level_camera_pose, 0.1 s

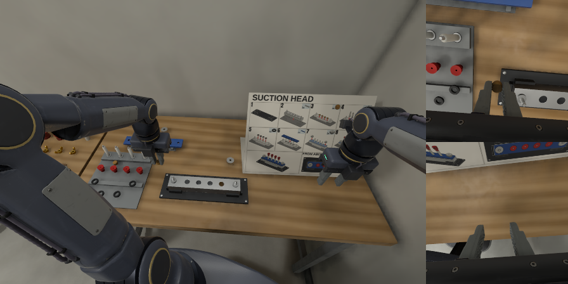R 337 490 292, 0 100 0, 100 0 -6, 40. L -191 543 403, 0 100 0, 100 0 -7, 15. Base. Camera 631, 0 74 67, 100 0 0
R584623323500600500600500494040 L452636351500600500600500493015 B500500500

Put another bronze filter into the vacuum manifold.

L466634347500600500600500493000
